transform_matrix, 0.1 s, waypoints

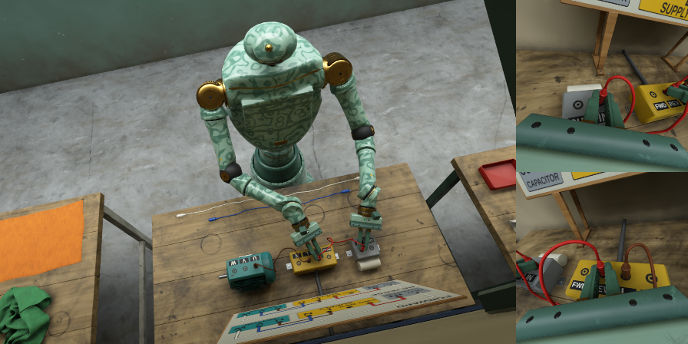R 651 29 81, 83 29 -47, 32 -95 -1, 12. L 653 204 82, 82 -31 -48, -36 -93 -1, 12. Base. Camera 923 -142 1320, -49 1 -87, 19 98 -9
right matrix: 0.449 0.319 0.834 0.651 0.142 -0.948 0.286 0.029 0.882 -0.010 -0.471 0.081; gripper: 0.012
left matrix: 0.445 -0.358 0.821 0.653 -0.176 -0.934 -0.312 0.204 0.878 -0.006 -0.478 0.082; gripper: 0.012
base: 0.000 0.000 0.000

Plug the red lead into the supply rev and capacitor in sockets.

right matrix: 0.448 0.328 0.832 0.651 0.145 -0.945 0.295 0.029 0.882 -0.011 -0.471 0.081; gripper: 0.028
left matrix: 0.446 -0.364 0.818 0.653 -0.184 -0.932 -0.314 0.203 0.876 -0.010 -0.482 0.082; gripper: 0.028
